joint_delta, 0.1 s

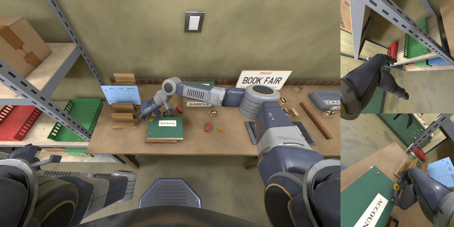R joints 10 73 -95 70 103 -52 -48, 448 103 58, -1 0 -100, -16 99 1, 11, tips 19 29 106, 18 66 108, 6 44 70, -9 40 63, -21 39 57. L joints -14 13 98 122 14 -80 -60, 227 543 85, -7 34 -94, -85 -51 -13, 96, tips 15 12 123, 21 -106 124, 4 -106 125, -13 -107 122, -28 -104 102. Torso joints 599. Base. Head 0 56. Camera 104 1 628, 56 0 -83, 0 -100 0

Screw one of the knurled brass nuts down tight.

R500500500500499501500499t489501500i510498500m500500499r500500500l500500500 B500500500
